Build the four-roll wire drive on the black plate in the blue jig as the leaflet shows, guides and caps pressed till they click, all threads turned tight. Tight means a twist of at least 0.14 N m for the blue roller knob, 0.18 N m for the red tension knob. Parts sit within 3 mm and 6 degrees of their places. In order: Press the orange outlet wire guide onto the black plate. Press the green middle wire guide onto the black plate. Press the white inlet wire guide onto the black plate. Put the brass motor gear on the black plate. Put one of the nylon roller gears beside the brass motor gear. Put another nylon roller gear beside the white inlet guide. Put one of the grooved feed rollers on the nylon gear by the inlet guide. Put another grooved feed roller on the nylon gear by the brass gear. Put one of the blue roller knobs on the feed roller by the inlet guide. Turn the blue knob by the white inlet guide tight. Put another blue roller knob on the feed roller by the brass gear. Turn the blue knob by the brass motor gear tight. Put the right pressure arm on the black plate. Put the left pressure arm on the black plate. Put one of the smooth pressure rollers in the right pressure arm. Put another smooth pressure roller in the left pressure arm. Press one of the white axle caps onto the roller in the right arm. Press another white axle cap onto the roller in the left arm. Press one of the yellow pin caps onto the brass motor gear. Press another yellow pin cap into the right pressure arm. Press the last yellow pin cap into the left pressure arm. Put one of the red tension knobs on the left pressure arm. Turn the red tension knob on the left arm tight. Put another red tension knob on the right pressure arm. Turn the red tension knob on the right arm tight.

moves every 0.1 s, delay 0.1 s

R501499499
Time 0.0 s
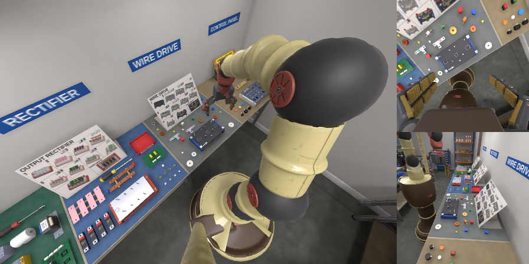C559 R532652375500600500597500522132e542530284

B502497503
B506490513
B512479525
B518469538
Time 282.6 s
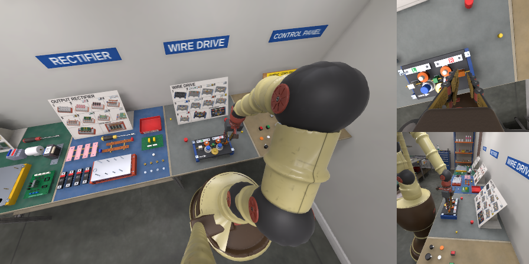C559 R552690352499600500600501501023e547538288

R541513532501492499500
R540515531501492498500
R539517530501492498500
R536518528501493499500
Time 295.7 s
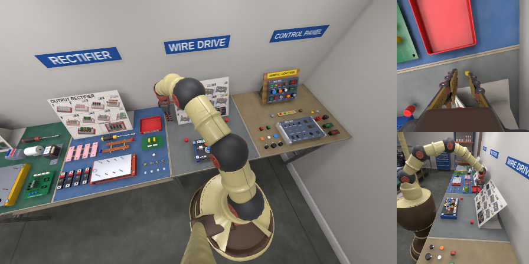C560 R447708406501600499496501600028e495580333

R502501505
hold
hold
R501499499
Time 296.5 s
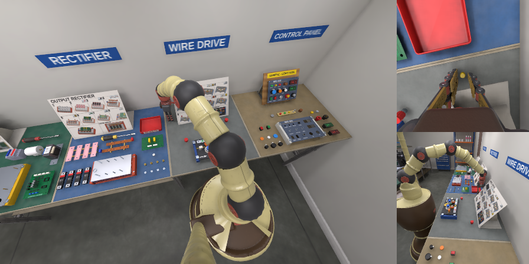C559 R448714409501600500496500600028e495584336

hold
hold
hold
hold
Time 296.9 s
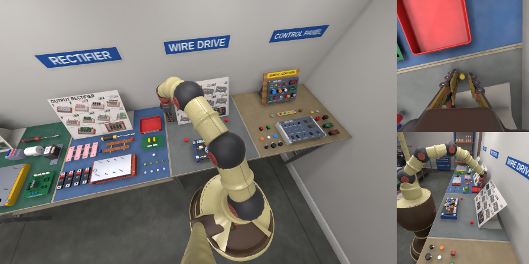C559 R448715409501600500496500600028e494585336

R501499499500500500479
hold
hold
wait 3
R501498499
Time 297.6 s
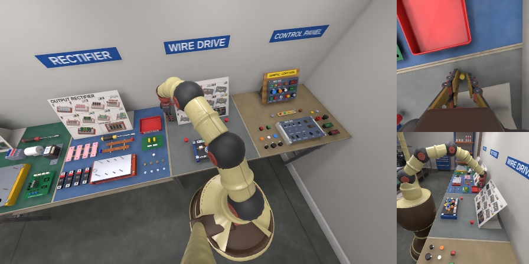C559 R448715409501600500496500600016e494585336

hold
hold
hold
hold
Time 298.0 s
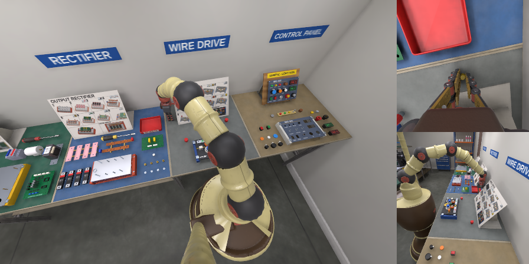C559 R448715409501600500496500600013e494585336

hold
hold
R503490491500501501500
R504483483500503501500
R506478474501508500500
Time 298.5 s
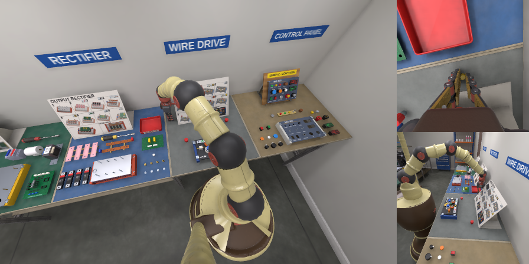C560 R448713407500600500497500600013e495583335

R509480468500514499500
R510482468499518500500
R510485470499519500500
R511486473499519500500
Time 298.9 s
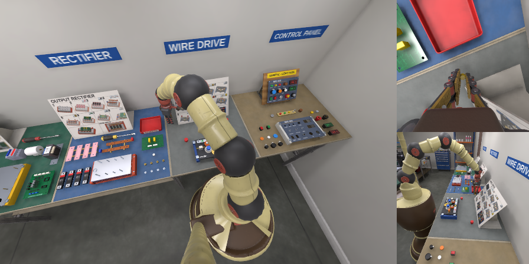C559 R451706395500600501518499598013e498572327

R512486475499520500500
R512486477499520500500
R513487477499520500500
R514488478499520500500
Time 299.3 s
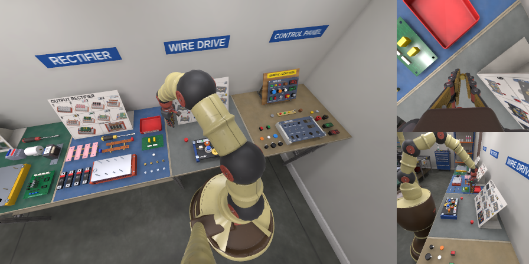C559 R455701385500600501545500589013e501563320

R514488480499520500500
R515488481499520500500
R516489481499519499500
R516490482500519499500
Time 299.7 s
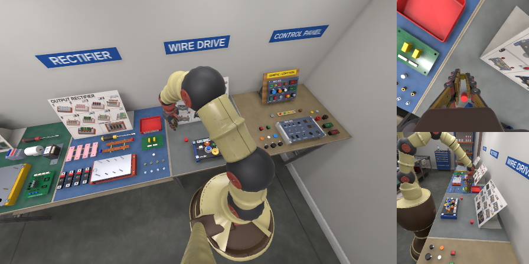C559 R461697377499600500569500572013e506557313

R516490483500520500500
R517491484500520500500
R518491485499520500500
R519492485499519500500
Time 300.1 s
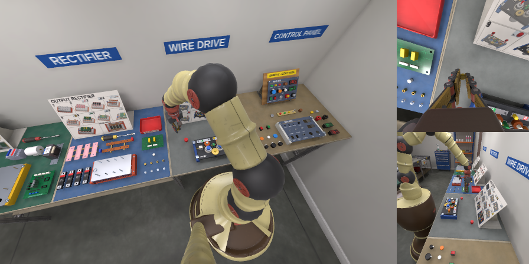C559 R467693370500600501587500550013e510551308

R519492486500519500500
R520492487500520500500
R521492487499520500500
R522493488499520500500
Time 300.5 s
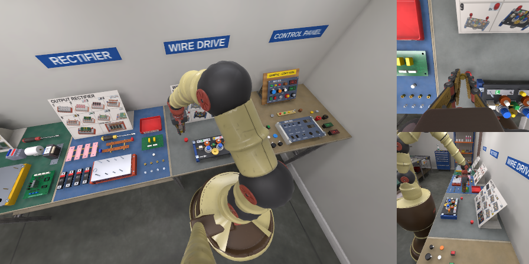C559 R475690365499600501597501522013e516547302

R522494489500520499500
R523494490500519499500
R524494490500519500500
R526495490500520500500
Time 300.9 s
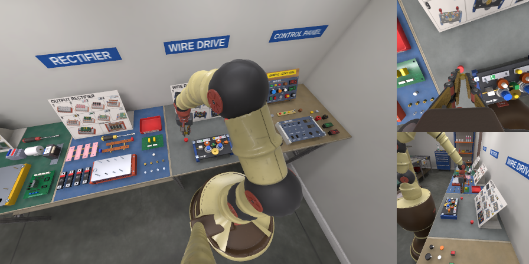C559 R484688361500600500600500494013e521543298

R526496491500520500500
R527497492499520500500
R529498493499520499500
R530498494500519499500
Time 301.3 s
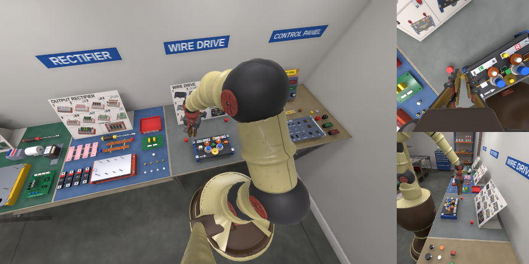C559 R494687357499600500594501465013e526541294

R532500495500519499500
R534502495500519500500
R535504496500518500500
R535508498500514499500
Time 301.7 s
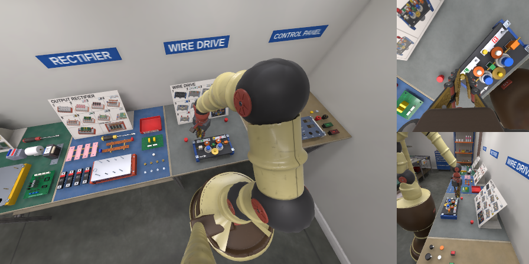C559 R508688355499600500580501440013e532539291

R532512500500508499500
R523515500500503499500
R514514500
R507510499
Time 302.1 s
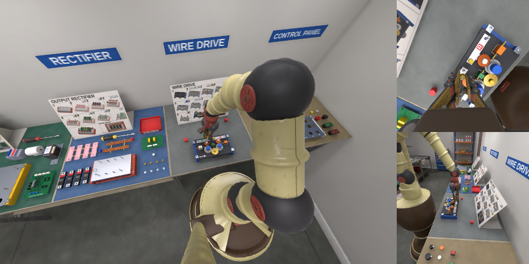C559 R519694355499600500573500432013e535541293

R502506499
R501503499
R501502499
hold
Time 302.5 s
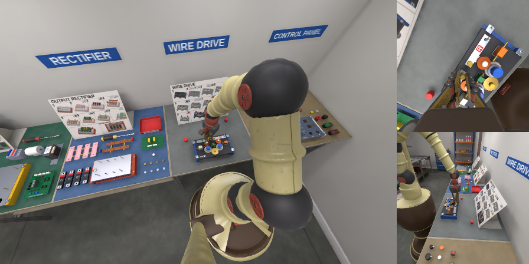C559 R520697355500600500574500432013e535542296

hold
hold
R501502500
R501506501
R501508500
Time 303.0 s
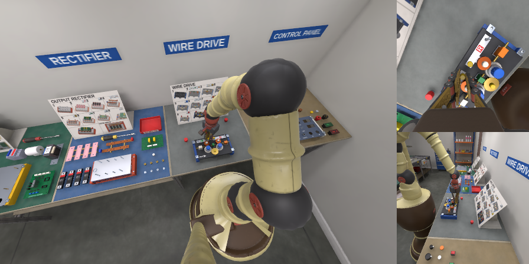C559 R520698356500600500574500432013e535542297

R501507500
R501505499
R500506500
R500507500
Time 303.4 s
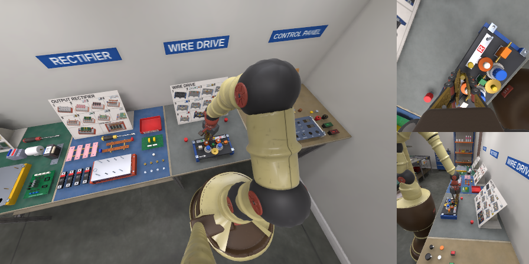C559 R519700356500600500574500432013e534544299

hold
R501504500
R501501500
R501498500
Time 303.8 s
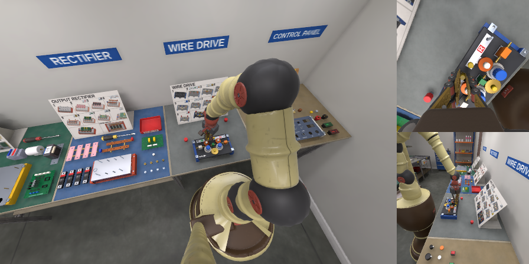C559 R519700356500600500574500432013e534544300

R501496500
hold
hold
R501498498
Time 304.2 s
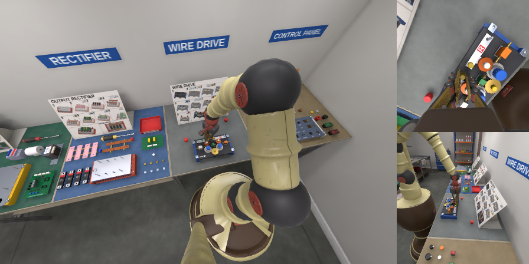C559 R520700355500600500574500432013e534544299

hold
hold
hold
R501498499
hold
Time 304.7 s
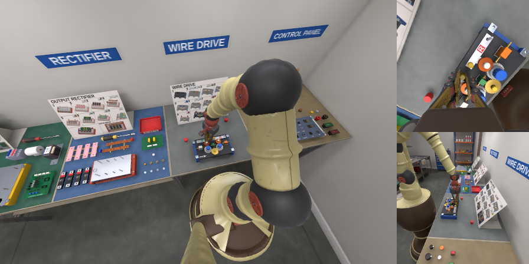C559 R520700355500600500574500432013e534543298

hold
hold
R501498499500500500527
hold
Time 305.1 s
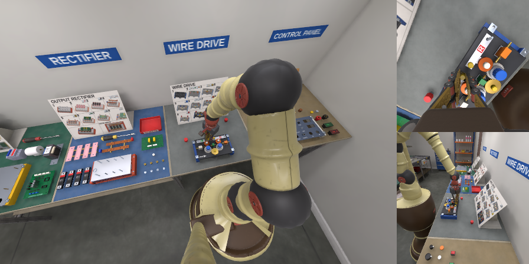C559 R520700355500600500574500432013e534544298

hold
hold
hold
hold
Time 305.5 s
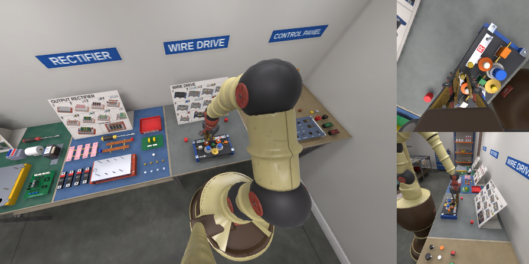C559 R520700355500600500574500432022e534543298

hold
hold
R501497499
R498487500500499500500
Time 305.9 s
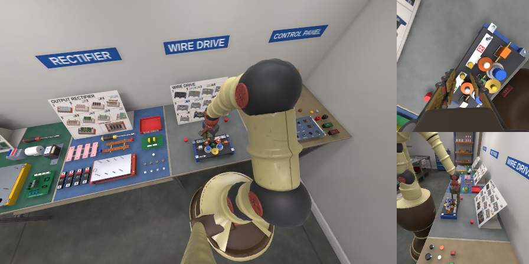C559 R520700355500600500574500432040e534543298

R494478500500497500500
R488477501500492500500
R482483501500488500500
R476489502500484500500
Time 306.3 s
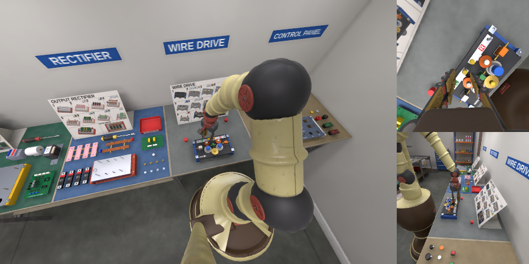C559 R517693356500600500577500437040e534541294

R474494502500482500500
R474497502500481501500
R476499502500482501500
R477500502500482501500
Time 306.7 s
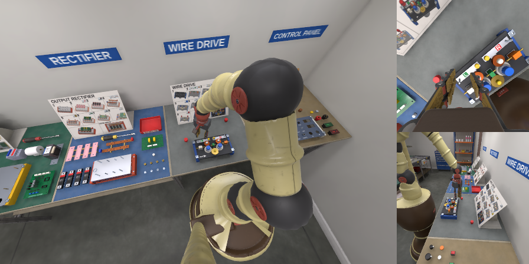C559 R506691357500600501591500458040e531541294

R477501501500481501500
R477503501500481501500
R477504502500481500500
R477506502500481500500
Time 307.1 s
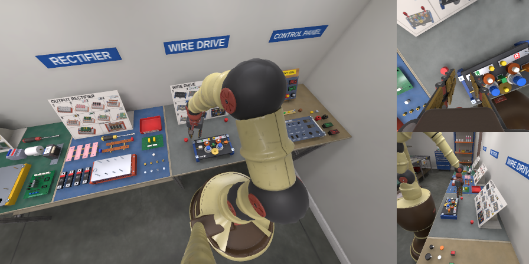C559 R496692358500600500599500484040e526542296

R477508502500482501500
R478510501500484501500
R480512501500486501500
R484515501500490501500
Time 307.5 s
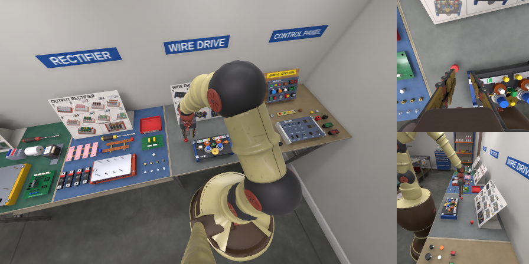C559 R486696359500600500599500510040e520546300

R488515501500493501500
R494512500
R498507500501499501500
hold
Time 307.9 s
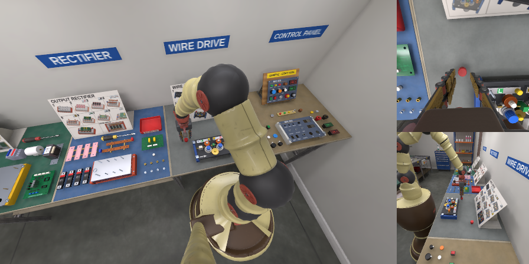C559 R480702360500600500598500521040e515550305

hold
R501498499
hold
R501501500
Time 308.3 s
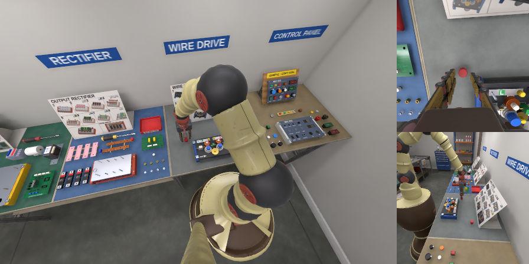C559 R480703360500600500598500521040e515550305

R501506500
R501512500
R501514500
R501512500
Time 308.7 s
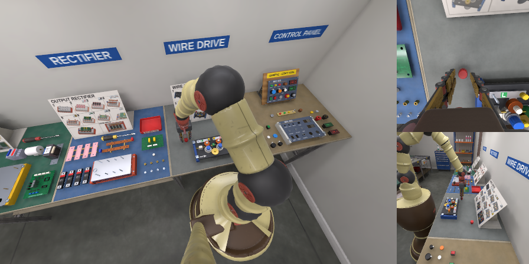C559 R480706360500600500598500521040e514552307

R501508499
R501504499
hold
hold
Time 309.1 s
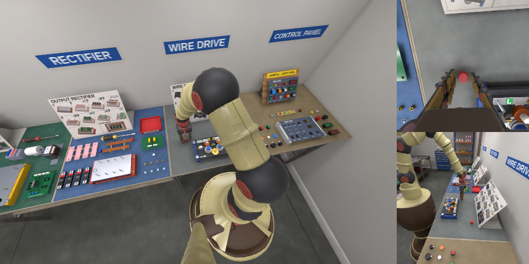C559 R480711360500600500598500521040e512555309

R501498500500500500476
hold
hold
hold
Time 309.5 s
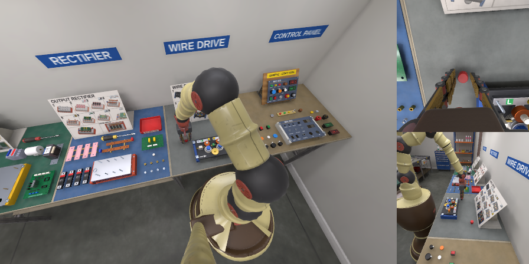C559 R480711360500600500598500521040e512555309

hold
hold
hold
hold
hold
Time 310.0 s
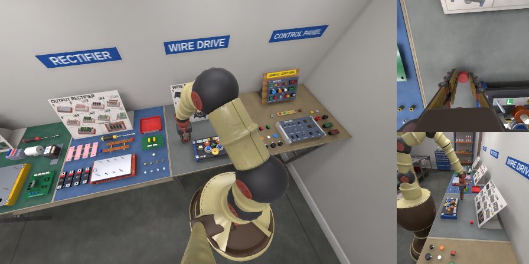C559 R480711360500600500598500521027e512555309

hold
hold
hold
hold
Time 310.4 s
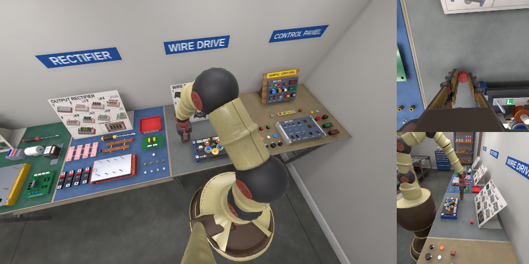C559 R480711360500600500598500521025e512555309

hold
R502485499500497500500
R503472498500494500500
R506465497500489500500
R511468494500484500500
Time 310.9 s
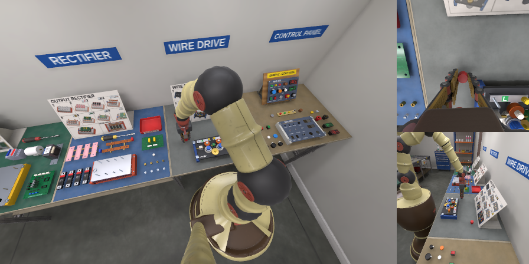C559 R480706360500600501597500525025e515551306

R513471495500481500500
R515474495500481500500
R517478494499481499500
R519480493499481499500
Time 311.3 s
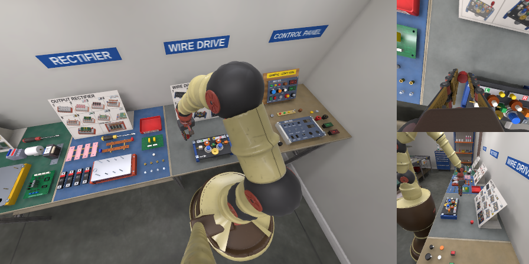C559 R485694358499600501587500549025e521544299

R521482492500481499500
R523484491500482500500
R524488490500485500500
R524492491500488500500
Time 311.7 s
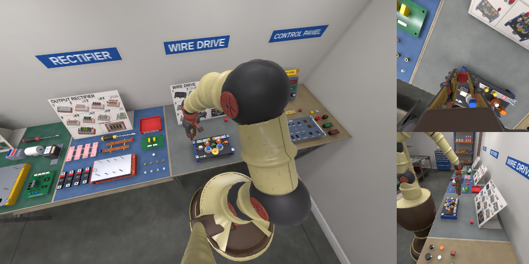C559 R493687355500600500571500571025e527540292

R520499493500492499500
R515504495
R508506497
R503505498500500500500
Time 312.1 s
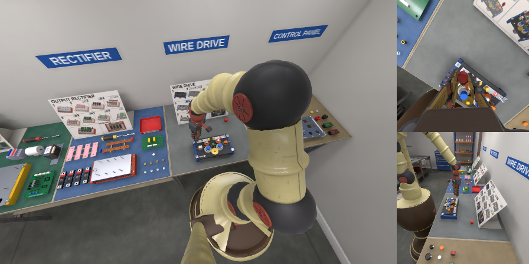C559 R501686352500600500561500579025e530538289

R501503499
R502501499
R502499499
hold
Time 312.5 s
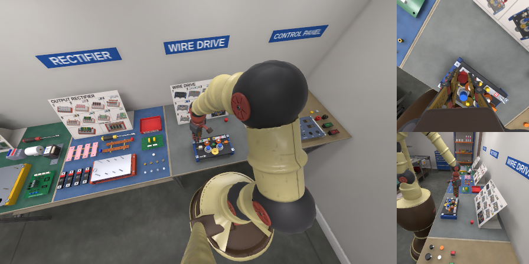C559 R502688352500600500561500579025e530539290

hold
hold
R501500500
R501502500
R501503500
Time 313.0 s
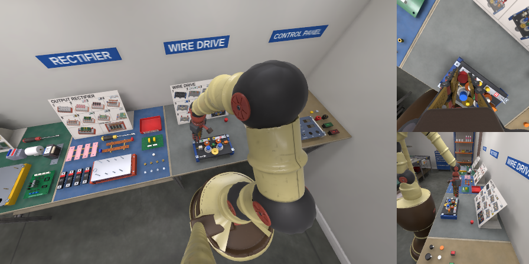C559 R502688352500600500561500579025e530539290

R501503500
R501503499
R501503499
R501503499
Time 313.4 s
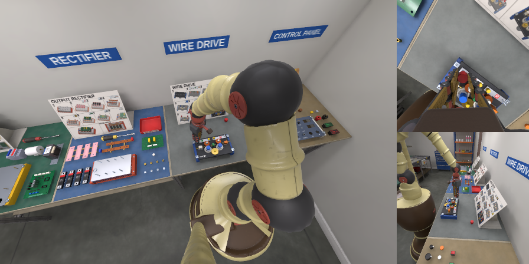C559 R502691352500600500561500579025e529540291

R501503499
R501504499
R501504500
R501504500
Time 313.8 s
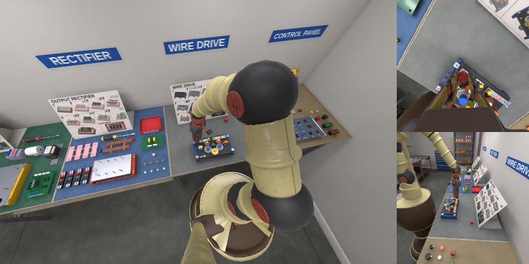C559 R501693352500600500561500579025e529541293

R501503499
R501503499
R501502499
R501502499
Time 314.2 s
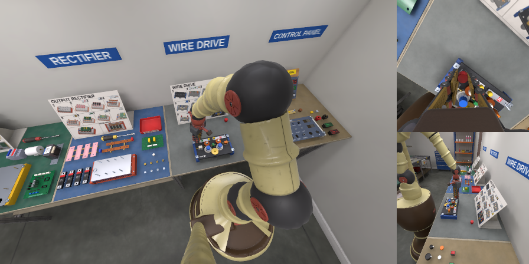C559 R501695352500600500561500579025e528542294

hold
hold
R501501500500512500500
R501501500500526500500
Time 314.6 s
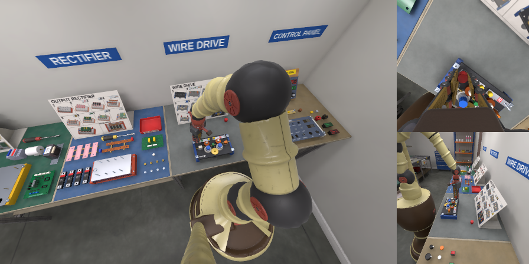C559 R501695352500600500561500579025e528542295

R501501499500539500500
R501501499500547500500
R501501500500550500500
R501501500500551500500
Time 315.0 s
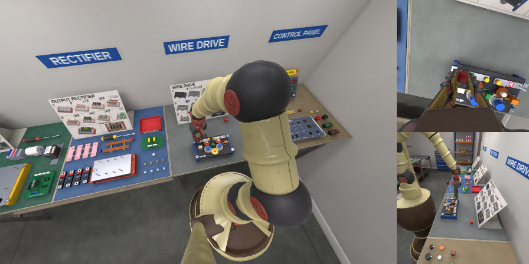C559 R501695352500600500592500539025e528542295

R501501500500552500500
R501501500500552500500
R501501500500551500500
R501501500500551500500
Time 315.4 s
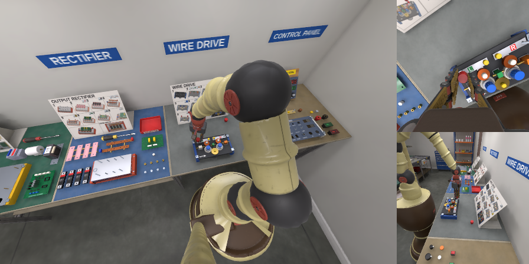C559 R501695352500600500594500467025e528542295

R501501499500552500500
R501501499500552500500
R501501499500551500500
R501501499500551500500
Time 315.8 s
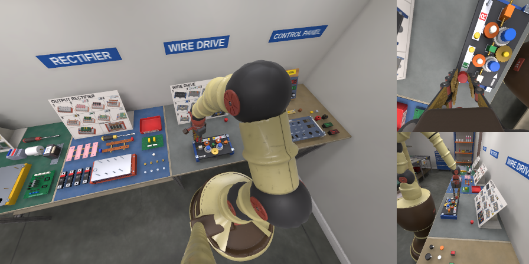C559 R501695352500600500547500412025e528542295

R501501499500552500500
R501501499500552500500
R501501499500552500500
R501501499500550500500
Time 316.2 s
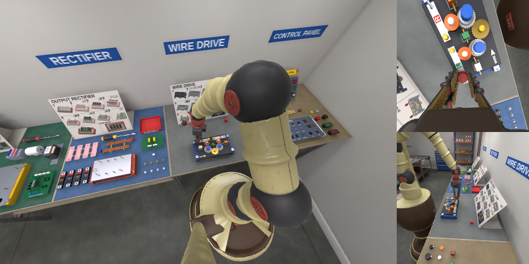C559 R501695352500600500475500403025e528542295

R501501499500543501500
R501501499500534501500
R501501499500520500500
hold
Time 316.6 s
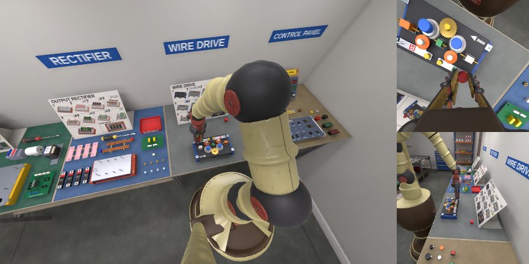C559 R501695352500600500424500435025e528542295

hold
hold
R501498499
hold
hold
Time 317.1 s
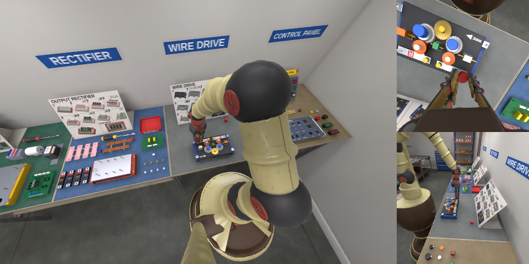C559 R501695352500600500420501440025e528542294

hold
R501499499500500500510
R501499499500500500509
hold
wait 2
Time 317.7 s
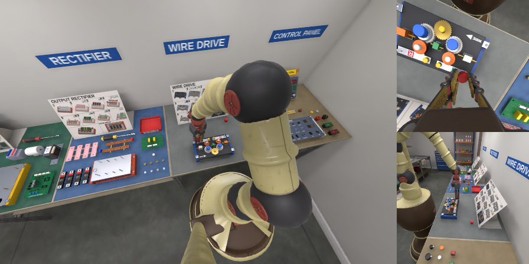C559 R501695352500600500420501440025e528542294

hold
hold
hold
R501498500500495501500
